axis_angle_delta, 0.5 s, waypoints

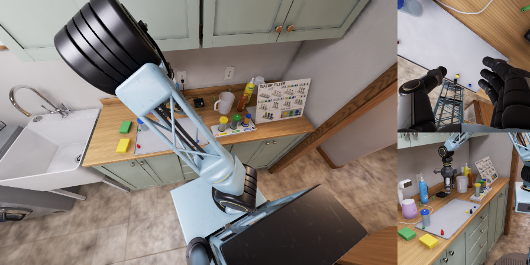R 653 72 1097, -1 -2 -100, 27 -96 1, 78, tips 0 -51 176, 30 50 178, 0 50 178, -30 49 178. Camera 7 173 1733, 53 -24 -81, -41 -91 0

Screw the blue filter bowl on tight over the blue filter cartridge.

position: 7.4 16.5 -1.9; rotation: 0.01 0.00 1.00 34.7; gripper: 7.8; thumb: 0.0 0.0 0.0; index: 0.0 0.0 0.0; middle: 0.0 0.0 0.0; ring: 0.0 0.0 0.0
